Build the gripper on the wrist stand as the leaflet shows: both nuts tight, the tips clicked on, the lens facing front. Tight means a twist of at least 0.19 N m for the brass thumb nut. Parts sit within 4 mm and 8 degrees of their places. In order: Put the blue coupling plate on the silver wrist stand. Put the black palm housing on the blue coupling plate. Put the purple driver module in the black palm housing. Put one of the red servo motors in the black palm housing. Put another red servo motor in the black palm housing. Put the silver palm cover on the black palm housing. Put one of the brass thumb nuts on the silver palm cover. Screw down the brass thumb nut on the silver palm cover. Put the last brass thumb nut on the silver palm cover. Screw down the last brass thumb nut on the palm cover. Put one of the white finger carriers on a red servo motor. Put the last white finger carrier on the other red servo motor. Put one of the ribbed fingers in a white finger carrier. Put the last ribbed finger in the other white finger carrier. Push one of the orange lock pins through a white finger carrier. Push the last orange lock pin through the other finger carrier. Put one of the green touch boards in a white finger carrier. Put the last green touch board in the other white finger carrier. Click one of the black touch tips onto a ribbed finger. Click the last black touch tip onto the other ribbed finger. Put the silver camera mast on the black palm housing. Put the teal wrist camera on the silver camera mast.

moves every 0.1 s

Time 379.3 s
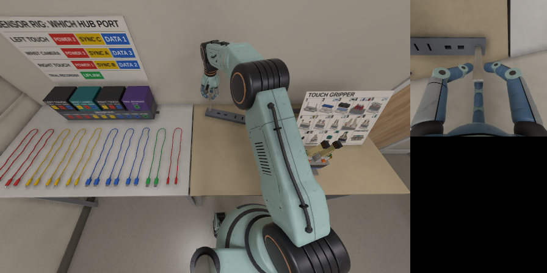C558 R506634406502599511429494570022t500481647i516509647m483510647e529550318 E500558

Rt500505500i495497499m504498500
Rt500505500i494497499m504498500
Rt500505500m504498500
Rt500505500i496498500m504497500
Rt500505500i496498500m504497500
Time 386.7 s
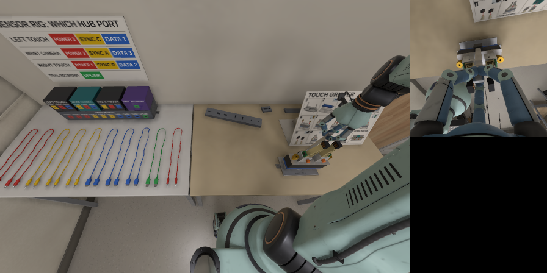C558 R621613325501600495580496440001t500493645i506500644m491507646e571508270 E500558

R500503499
hold
hold
hold
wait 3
R500507500
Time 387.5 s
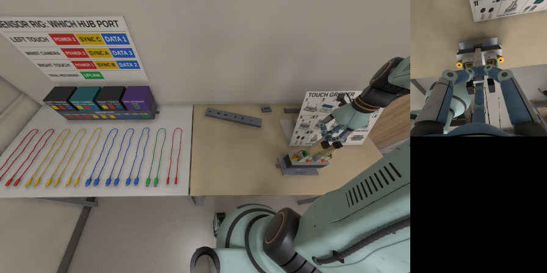C558 R621613325501600495580496440001t500493645i506500644m491507646e571508270 E500558

R500513500
R500512501
R500508500
R500506500
R500505500
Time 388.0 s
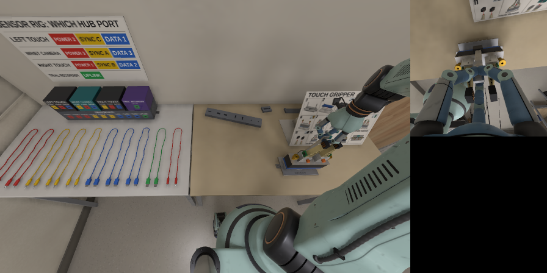C558 R621619325501600495580496440001t500493645i506500644m491507646e573509272 E500558

R499503500
hold
R500502500
hold
Rt500514491i481492487m520486486
Rt500505497i493497496m507495496
Rt500499500i501500500m499500500
Rt500497500i503502500m497501500
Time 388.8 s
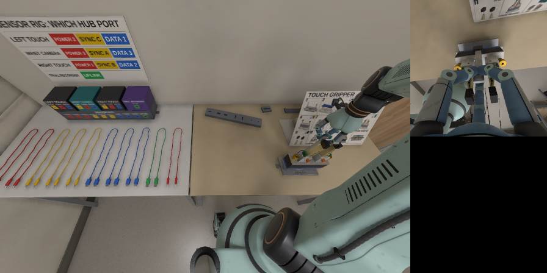C558 R621619325501600495580496440005t500491645i508501644m490508646e573509273 E500558

Rt500496500i504503500m496502500
Rt500494500i506505501m494502500
Rt500494501i506507502
Rt500495501m498500500
Rt500497501
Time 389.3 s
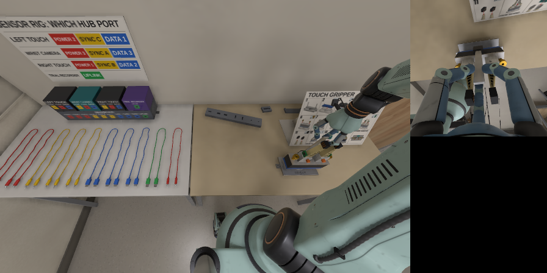C558 R621620325501600495580496440019t500483646i515508646m484510646e573510273 E500558

Rm500499501
Ri501501501
hold
hold
R500488500
